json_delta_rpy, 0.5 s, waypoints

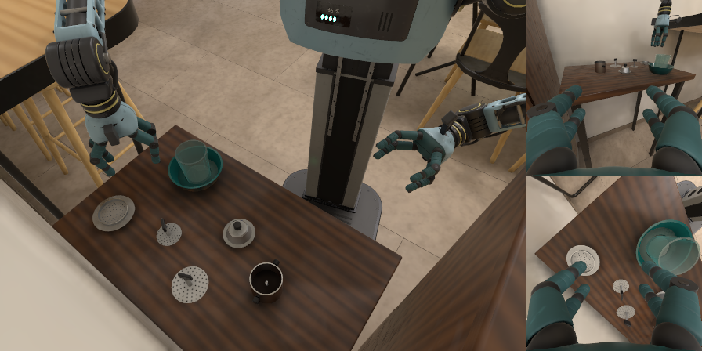R 441 -351 137, 0 0 -100, -64 77 0, 72, tips 19 -44 131, 19 44 131, -19 44 131, -19 -44 131. L 229 153 65, 76 -64 -8, -64 -77 2, 85, tips 19 51 131, 19 -51 131, -19 -51 131, -19 51 131. Base. Camera 748 77 654, -54 -25 -80, -36 93 -5

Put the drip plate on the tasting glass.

{"right": {"position": {"x": 56.1, "y": -39.5, "z": -57.2}, "rotation": {"roll": 0.2, "pitch": -0.1, "yaw": 30.2}, "grip": 0.85, "thumb": {"thumb_x": -1.0, "thumb_y": -11.0, "thumb_z": 0.0}, "index": {"index_x": 0.0, "index_y": 11.0, "index_z": 0.0}, "middle": {"middle_x": 0.0, "middle_y": 11.0, "middle_z": 0.0}, "ring": {"ring_x": 0.0, "ring_y": -11.0, "ring_z": 0.0}}, "left": {"position": {"x": 0.1, "y": 0.0, "z": 0.0}, "rotation": {"roll": -0.2, "pitch": -0.3, "yaw": 0.1}, "grip": 0.77, "thumb": {"thumb_x": 0.0, "thumb_y": 0.2, "thumb_z": 0.0}, "index": {"index_x": 0.0, "index_y": -0.3, "index_z": 0.0}, "middle": {"middle_x": 0.0, "middle_y": -0.3, "middle_z": 0.0}, "ring": {"ring_x": 0.0, "ring_y": 0.3, "ring_z": 0.0}}, "base": {"forward": 0.0, "left": 0.1, "turn_left": 0.0}}
